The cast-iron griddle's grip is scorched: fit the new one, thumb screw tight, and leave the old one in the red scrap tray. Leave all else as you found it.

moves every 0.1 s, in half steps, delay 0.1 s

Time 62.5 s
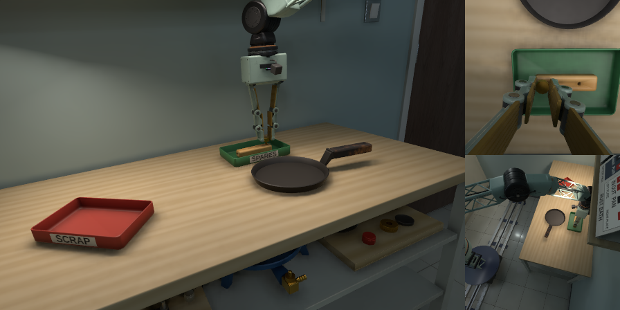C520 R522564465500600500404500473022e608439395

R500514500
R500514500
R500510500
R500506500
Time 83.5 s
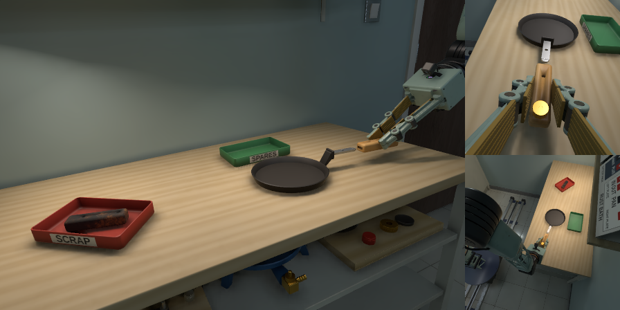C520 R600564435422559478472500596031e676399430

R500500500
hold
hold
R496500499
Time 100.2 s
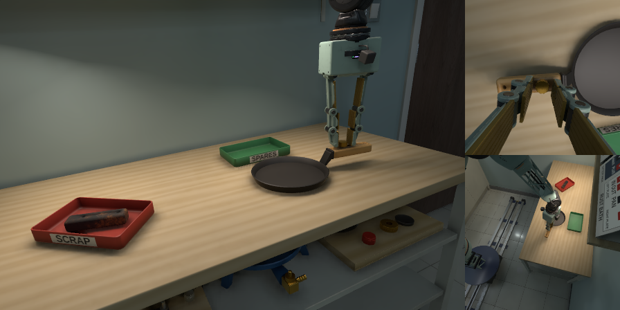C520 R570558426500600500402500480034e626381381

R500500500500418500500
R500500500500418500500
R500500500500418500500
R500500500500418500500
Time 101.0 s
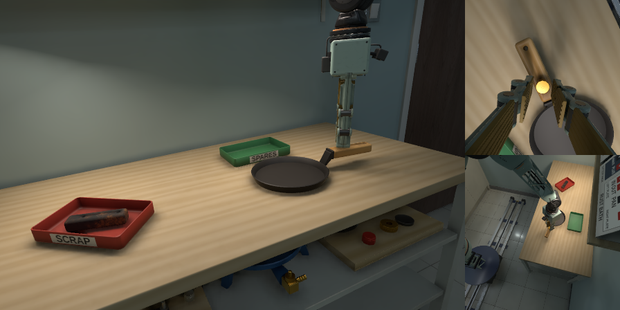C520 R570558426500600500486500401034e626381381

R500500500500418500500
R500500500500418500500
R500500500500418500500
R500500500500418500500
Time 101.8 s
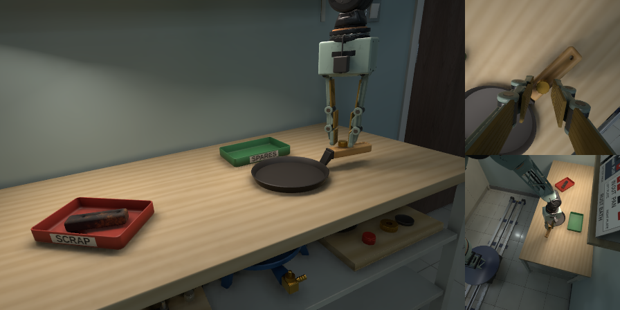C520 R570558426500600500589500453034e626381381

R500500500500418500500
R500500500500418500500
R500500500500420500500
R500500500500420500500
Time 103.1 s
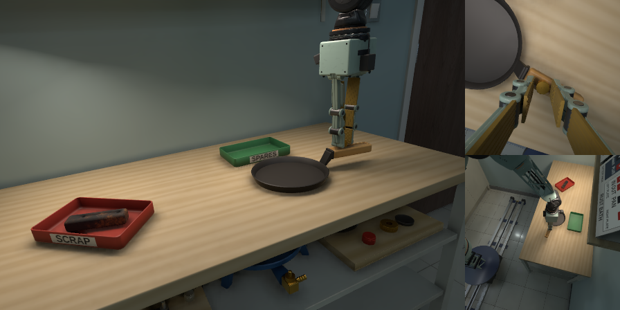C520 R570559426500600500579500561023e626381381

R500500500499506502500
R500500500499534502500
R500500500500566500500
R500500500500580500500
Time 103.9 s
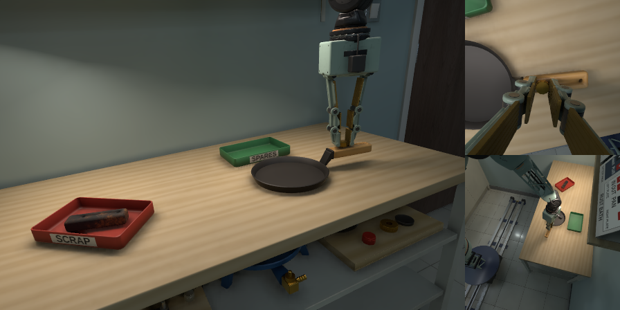C520 R570559426500600500599500486022e626381381

R498500499500582500500
R498500499500582500500
R498500499500580500500
R500500500500580500500
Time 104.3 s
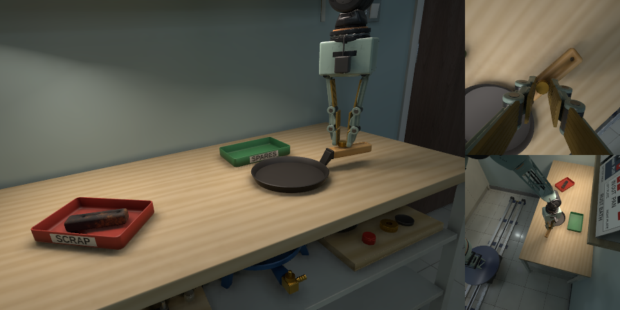C520 R570559426500600500573500432022e626381381

R499500502500582500500
R499500502500582500500
R497500500500582500500
R497500500500582500500
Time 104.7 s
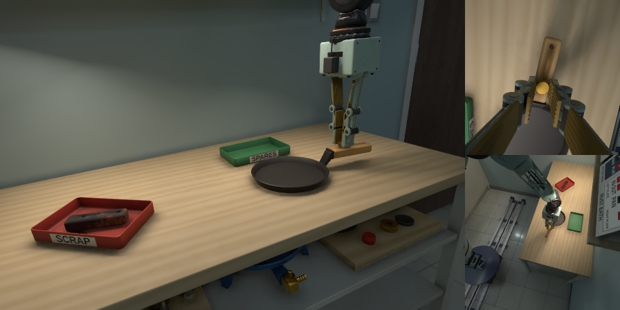C520 R570559426500600500521500402022e626381381

R497500500502582501500
R499498502502582501500
R499498502500582500500
R499498502500580500500
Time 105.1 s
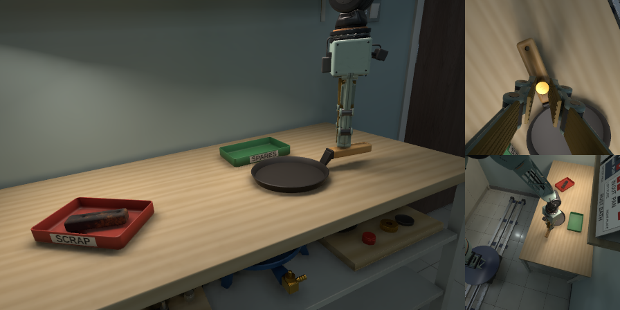C520 R570559426500600500460500408022e626381381

R499498502502580501500
R499498502502582501500
R499498502500582500500
R500498500500582500500
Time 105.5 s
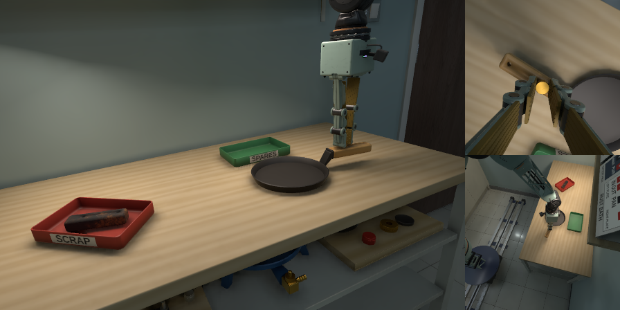C520 R570559426500600500415500448022e626381381

R500498500502582501500
R500498500500582500500
R500498500500582500500
R500498500500582500500
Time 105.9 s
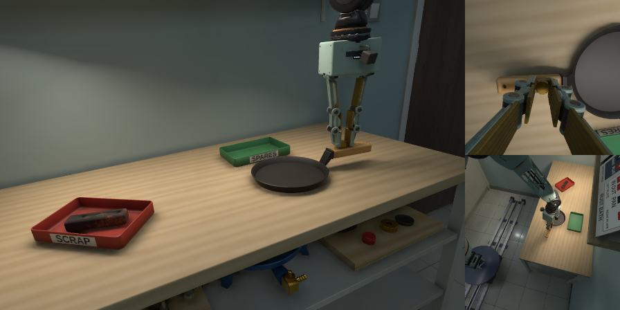C520 R570559426500600500400500506022e626381381

R500498500500582500500
R500498500500580500500
R500498500500580500500
R500498500500582500500
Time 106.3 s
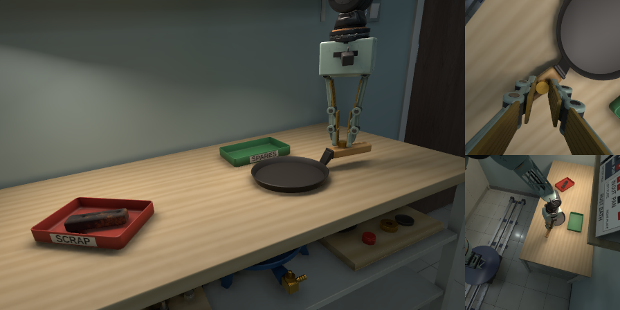C520 R569559426500600500422500562022e626381381

R500498500500582500500
R500498500500582500500
R500498500500582500500
R501498498500582500500
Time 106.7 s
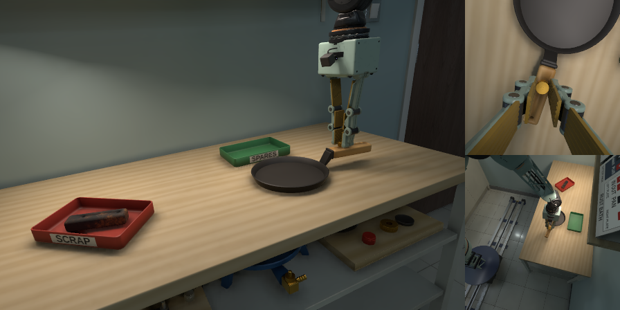C520 R569559426500600500472500596022e626381381

R501498498500582500500
R501498498502582501500
R500498500500576500500
R500498500500548500500
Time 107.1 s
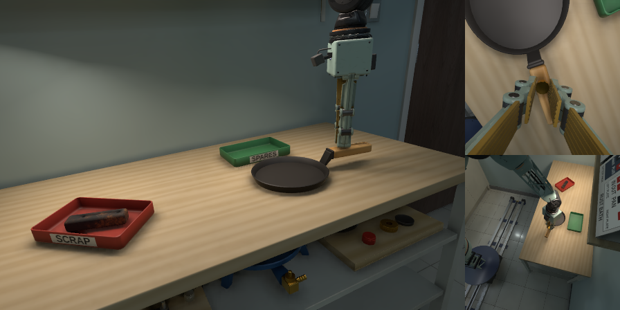C520 R570559426500600500532500595022e626381381

hold
hold
hold
hold
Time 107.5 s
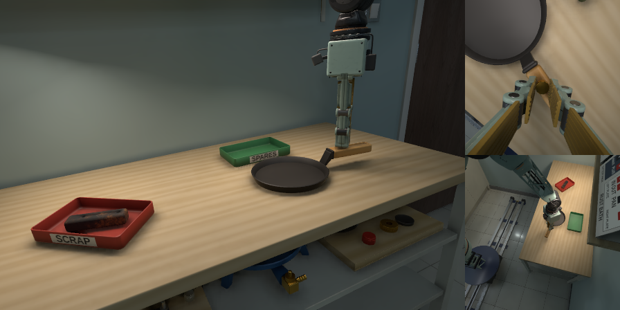C520 R570559426500600500545500589022e626381381

hold
R500496500
hold
hold
R500496500500500500510
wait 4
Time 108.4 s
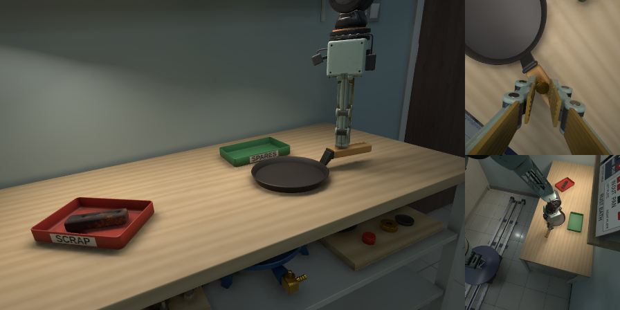C520 R570559426500600500545500589022e626381381

hold
hold
hold
R500502500500482500500
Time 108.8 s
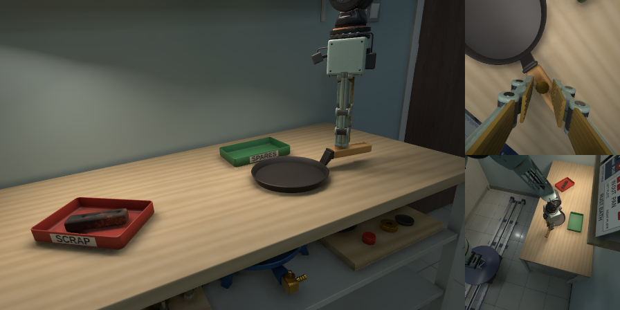C520 R569558426500600500545500589033e626380381

R500500500500450500500
R500500500500426500500
R501500498500418500500
R501500498500418500500
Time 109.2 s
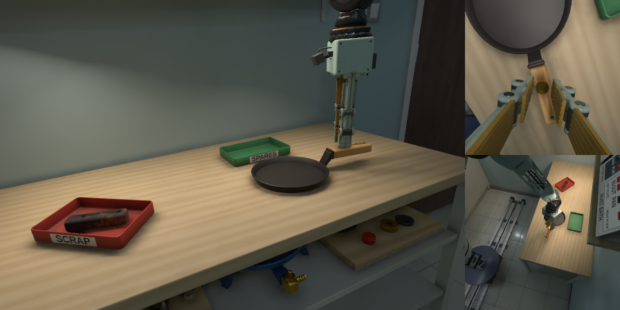C520 R570558426500600500499500600033e626380381

R500500500500418500500
R499500502500418500500
R500500500500418500500
R500500500500418500500
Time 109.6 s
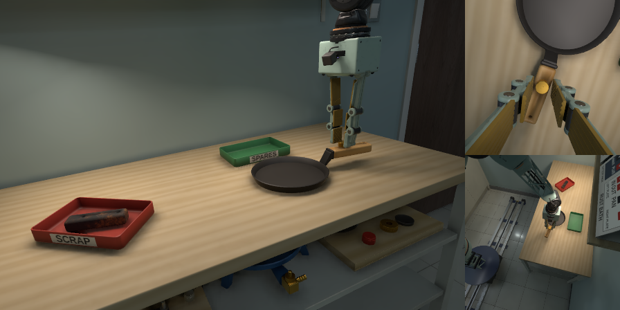C520 R570558426500600500441500581033e626380381

R500500500500418500500
R500500500500420500500
R500500500500420500500
R500500500500418500500
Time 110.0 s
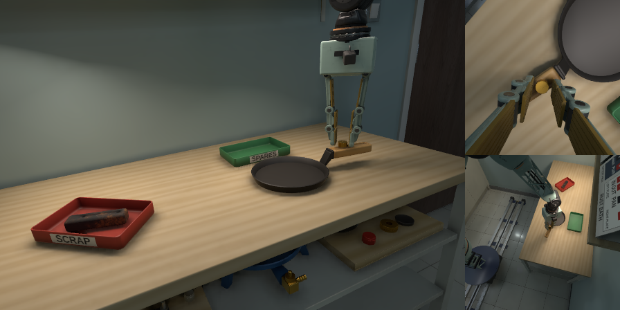C520 R570558426500600500406500533033e626380381

R500500500500418500500
R500500500500418500500
R500500500500418500500
R500500500500418500500
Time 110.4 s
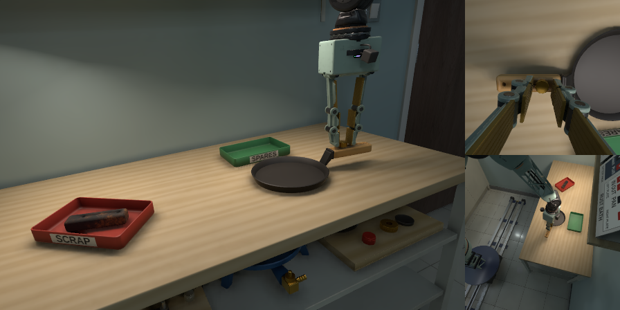C520 R569558426500600500404500472033e626380381

R500500500500420500500
R500500500500420500500
R500500500500418500500
R500500500500418500500
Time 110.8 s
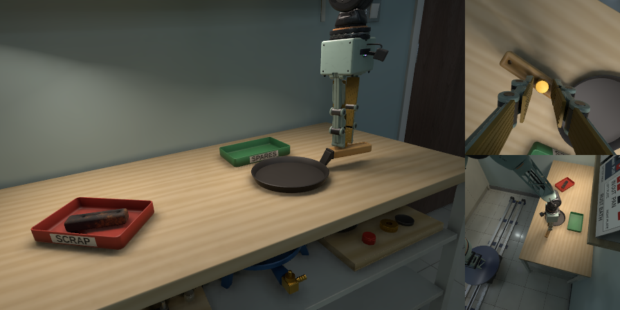C520 R569558426500600500437500422033e626380381

R500500500500418500500
R500500500500420500500
R500500500500420500500
R500500500500418500500
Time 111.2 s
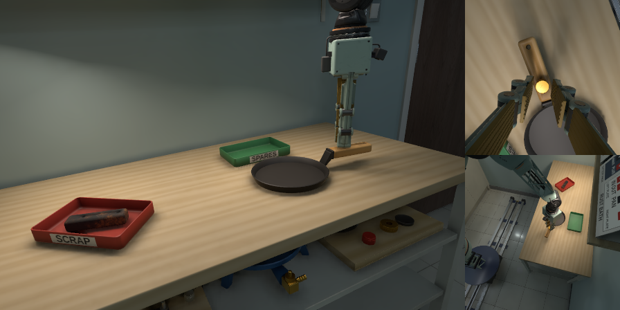C520 R569558426500600500493500400033e626381381

R500500500500418500500
R500500500502418501500
R500500500502418501500
R500500500500418500500
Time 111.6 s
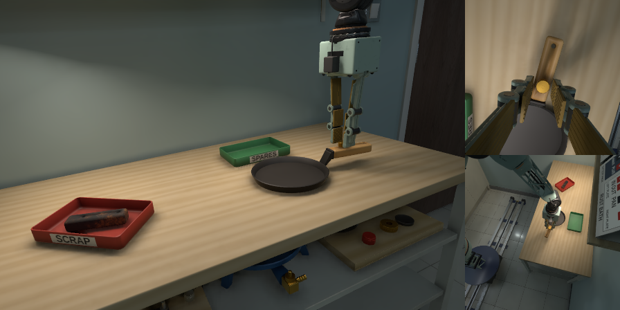C520 R569558426500600500552500415033e626380380

R500500500500418500500
R502500501500420500500
R502500501500420500500
R500500500500418500500
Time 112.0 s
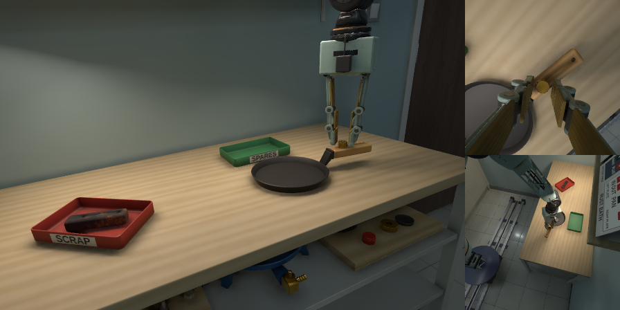C520 R570558426500600500592500460033e626380381

R500500500500418500500
R500500500500418500500
R500502500500418500500
R500500500500418500500
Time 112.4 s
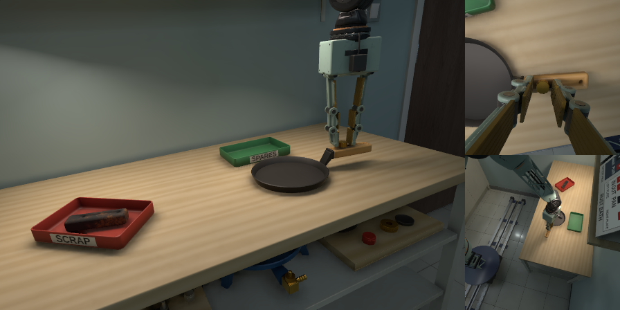C520 R570558426500600500598500521033e626381381

R500498500500420500500
R500500500500438500500
R500500500500470500500
R500500500
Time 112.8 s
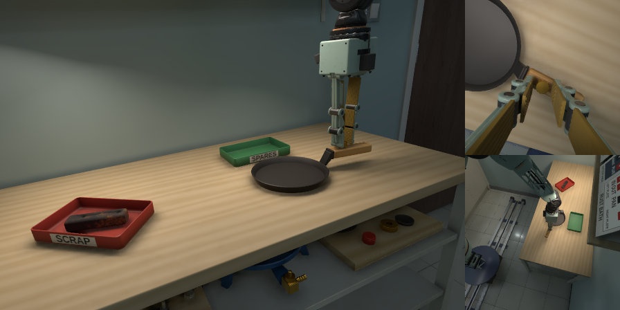C520 R570558426500600500580500561033e626380381

R500500500500500500500
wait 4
R500502500
hold
hold
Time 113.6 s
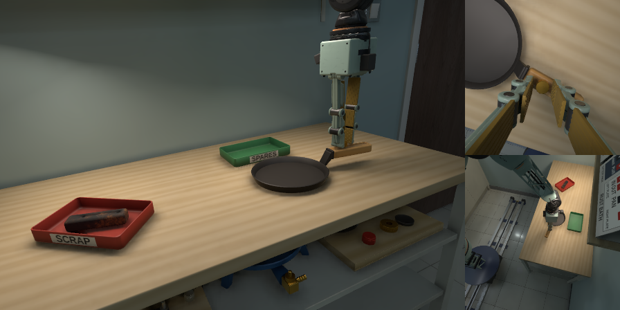C520 R570559426500600500580500561033e626381381

hold
R500500500500500500480
hold
hold
hold
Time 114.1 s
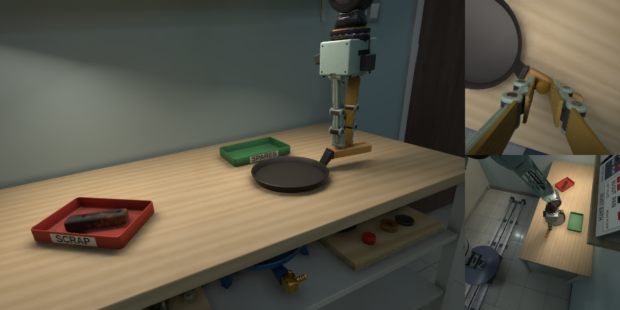C520 R570559426500600500580500561023e626381381

R500500500500506500500
R500500500500534500500
R500500500500564500500
R500500500500580500500
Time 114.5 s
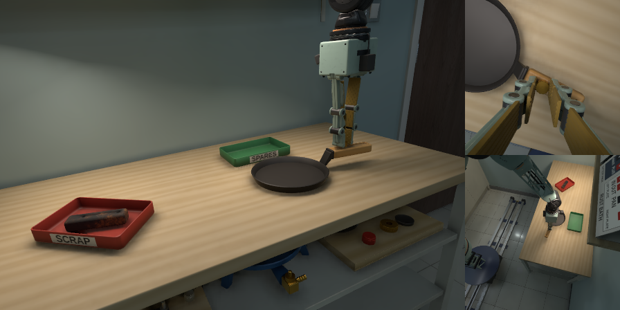C520 R570559426500600500589500546022e626381381

R500500500500582500500
R500500500500582500500
R500498500500582500500
R500498500500582500500
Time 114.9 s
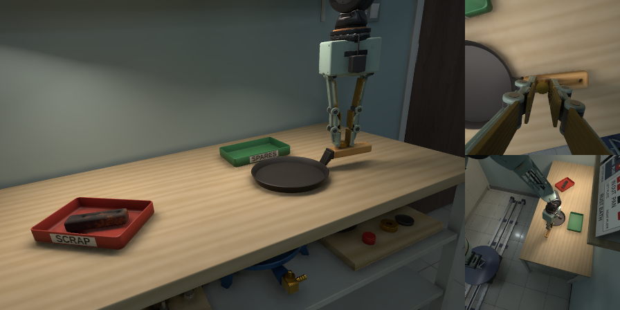C520 R570559426500600500599500487022e626381381

R500498500500582500500
R498498499500582500500
R498498499500580500500
R500498500500582500500
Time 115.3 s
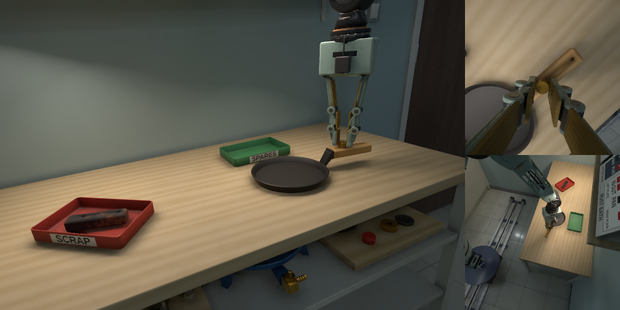C520 R570559426500600500573500432022e626381381

R500498500500582500500
R500498500500582500500
R498498499500582500500
R499498502500582500500
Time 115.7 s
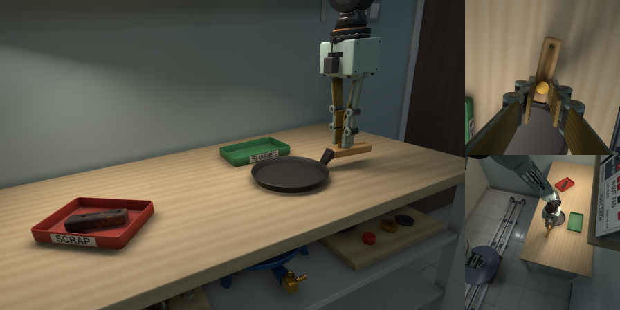C520 R570559426500600500521500402022e626381381

R499498502500580500500
R499498502500582500500
R498498499500582500500
R498498499500582500500
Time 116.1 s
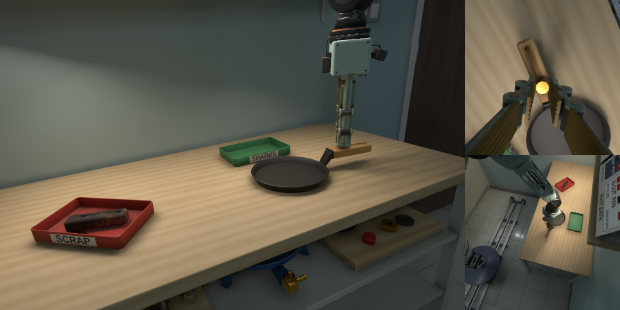C520 R570559426500600500460500408022e626381381

R500498500500580500500
R500498500500582500500
R500498500500582500500
R500498500500582500500
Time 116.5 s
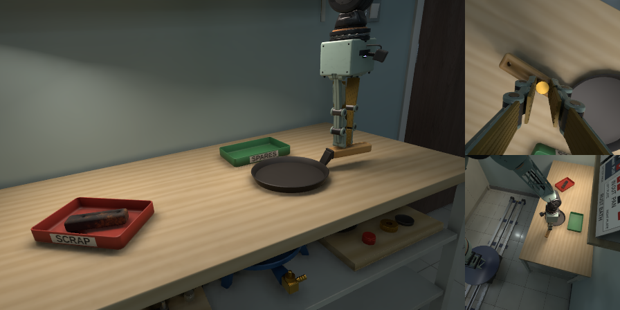C520 R570559426500600500415500448022e626381381

R500498500500580500500
R500498500500582500500
R500498500500582500500
R500498500500582500500
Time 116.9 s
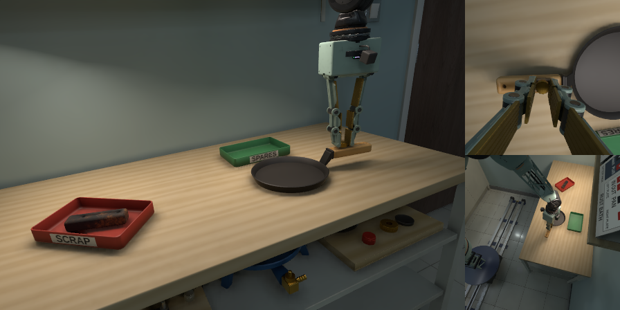C520 R570559426500600500400500506022e626381381

R500498500500580500500
R500498500500580500500
R500498500500582500500
R500498500500582500500
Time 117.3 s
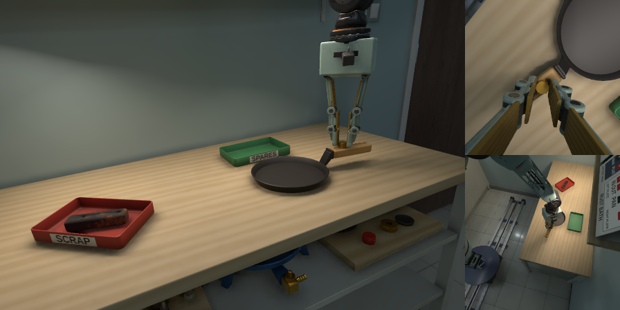C520 R570559426500600500422500562022e626381381

R500498500500582500500
R500498500500582500500
R500498500500582500500
R500498500500582500500
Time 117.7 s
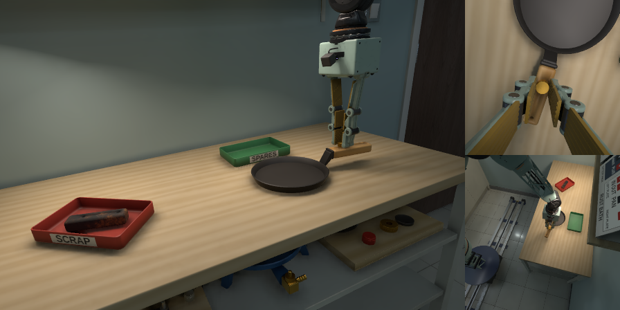C520 R570559426500600500472500596022e626381381

R500498500500580500500
R500498500500580500500
R500498500500576500500
R500498500500548500500
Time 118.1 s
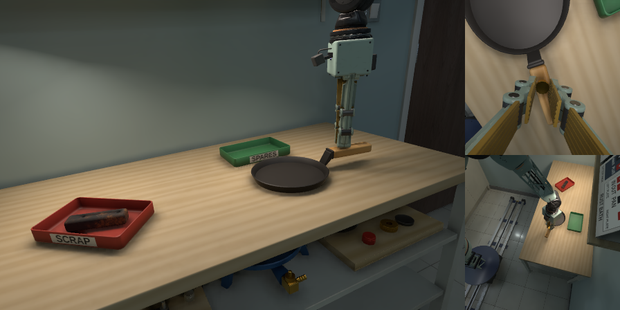C520 R570559426500600500532500595022e626381381

R500498500500516500500
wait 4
R500496500
hold
hold
R500496500500500500510
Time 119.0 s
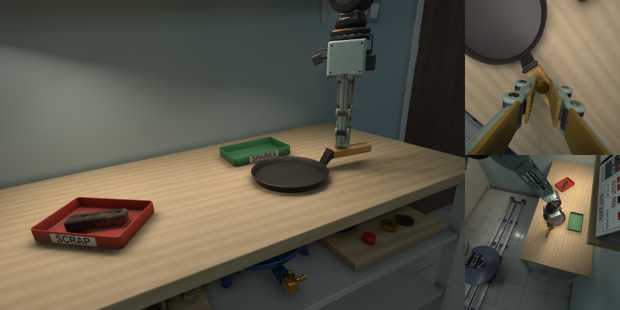C520 R570559426500600500545500589022e626381381

hold
hold
hold
hold
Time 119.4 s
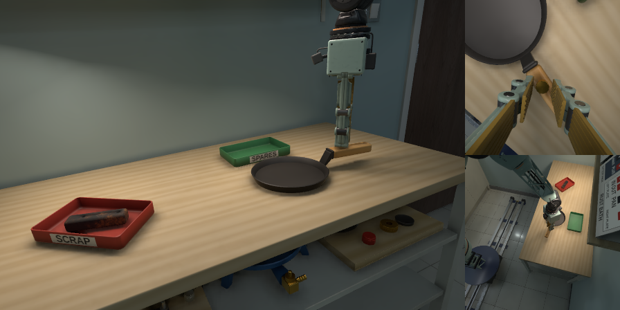C520 R570558426500600500545500589033e626380381

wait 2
R501502498
R501502498500482500500
R500502500500450500500
R500500500500426500500
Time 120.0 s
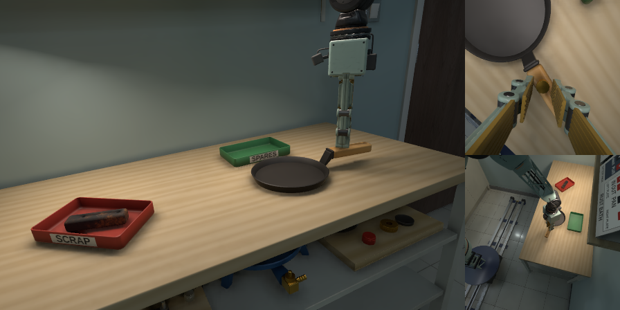C520 R570559426500600500529500596033e626381381

R500500500500418500500
R500500500500418500500
R500500500500418500500
R500500500500418500500
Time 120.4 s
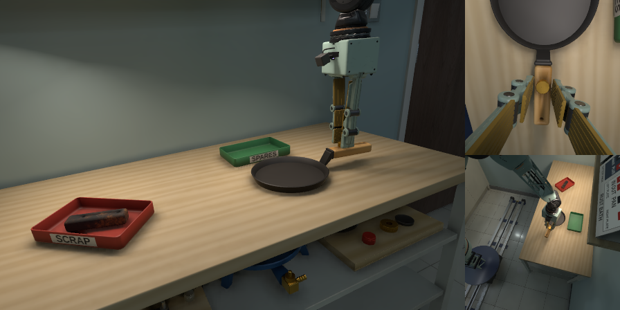C520 R570559426500600500469500595033e626381381

R500500500500420500500
R500500500500418500500
R500500500500418500500
R500500500500418500500
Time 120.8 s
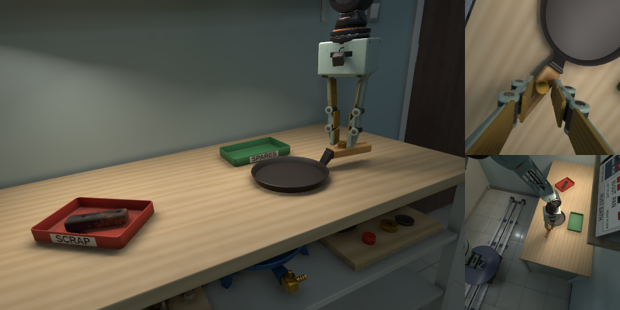C520 R570559426500600500420500559033e626381381

R500500500500420500500
R500500500500418500500
R500498500500418500500
R500500500500418500500
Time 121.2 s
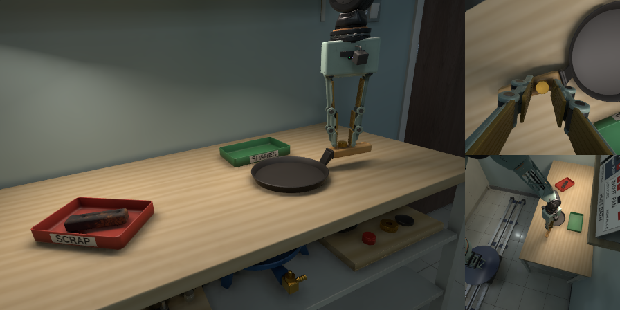C520 R570559426500600500400500503033e626381381

R500500500500418500500
R500500500500420500500
R500500500500420500500
R500500500500418500500
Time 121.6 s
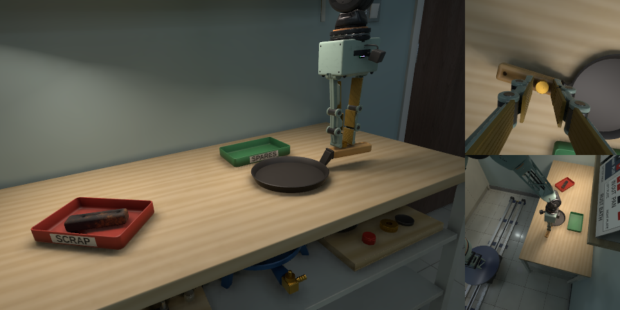C520 R570559426500600500417500445033e626381381

R500500500500418500500
R500500500500418500500
R500500500500418500500
R500500500500420500500
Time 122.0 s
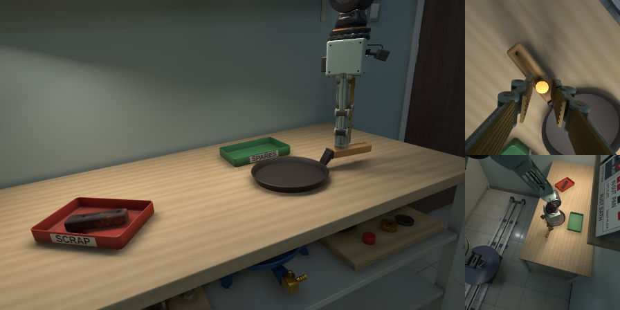C520 R570559426500600500464500407033e626381381

R500500500500420500500
R500500500500418500500
R500500500500418500500
R500500500500418500500
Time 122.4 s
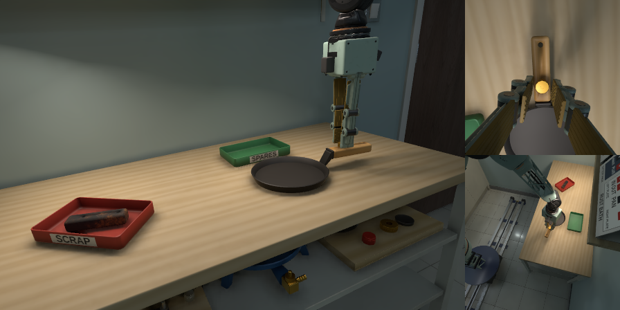C520 R570559426500600500524500403033e626381381

R500500500500418500500
R500500500500420500500
R500500500500420500500
R500500500502420501500
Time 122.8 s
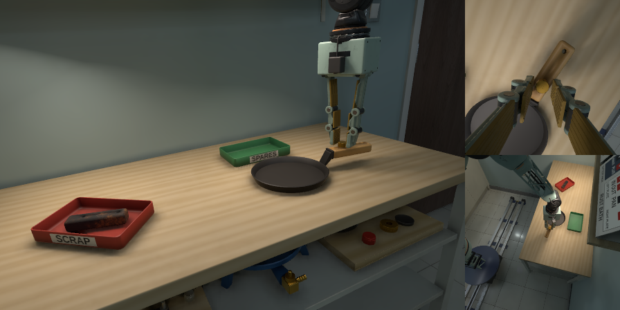C520 R570559426500600500576500434033e626381381

R500500500500418500500
R500500500500418500500
R500500500500418500500
R502500501500418500500
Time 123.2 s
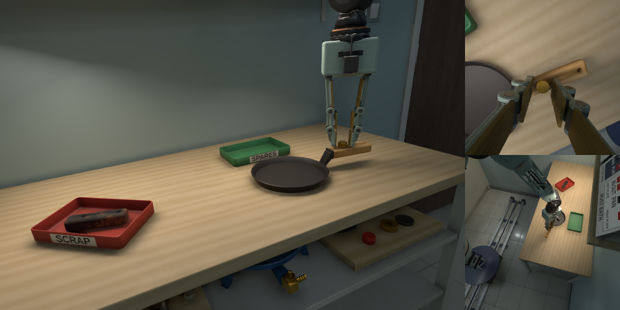C520 R570559426500600500600500490033e626381381

R500500500500418500500
R500502500500420500500
R500500500500420500500
R500498500500438500500
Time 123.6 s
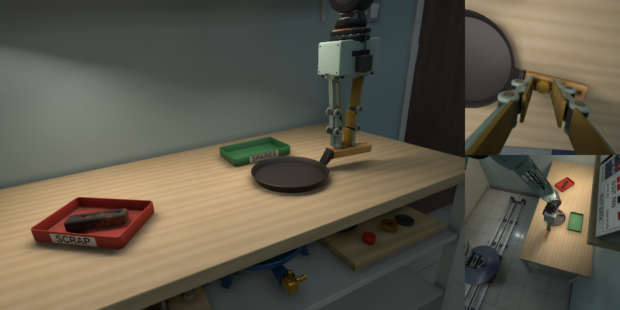C520 R570559426500600500587500549033e626381381

R500500500500468500500
hold
hold
hold
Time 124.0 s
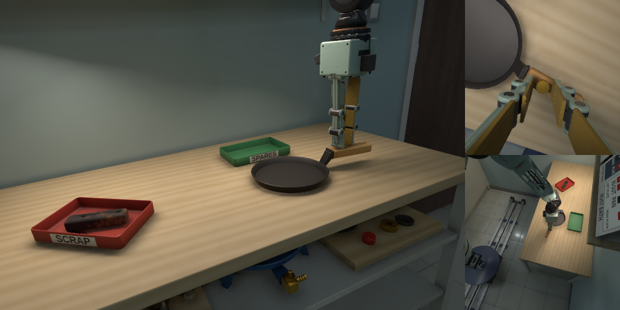C520 R570559426500600500579500561033e626381381

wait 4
R500502500500500500480
hold
hold
hold
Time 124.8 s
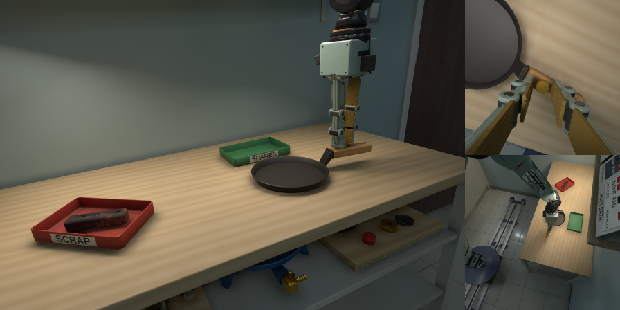C520 R570559426500600500579500561027e626381381

hold
hold
R500498500500518500500
R500498500500552500500
